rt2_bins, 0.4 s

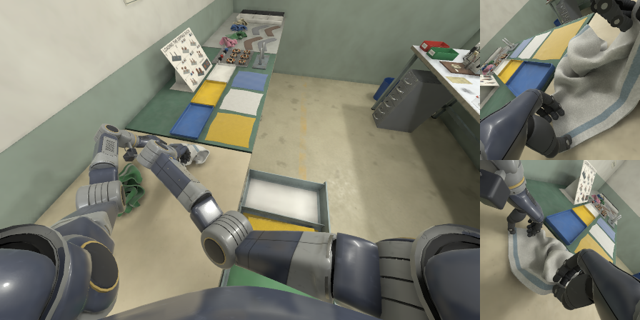R 494 266 902, 0 0 -100, 100 5 0, 2, tips 15 40 123, 21 57 125, 4 56 125, -13 52 122, -28 53 109. L 604 413 822, 0 0 -100, -71 70 0, 36, tips 15 -22 124, 21 -72 126, 4 -73 125, -12 -74 121, -28 -75 109. Base. Head 0 54. Camera 107 3 1472, 58 0 -82, 0 -100 0

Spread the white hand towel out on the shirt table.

0 128 128 128 128 128 128 255 128 128 128 128 128 128 128 128 128 128 128 128 128 128 128 128 128 126 128 128 128 161 128 128 128 128 128 128 128 128 128 128 128 128 128 128 128 128 128 128 128 128
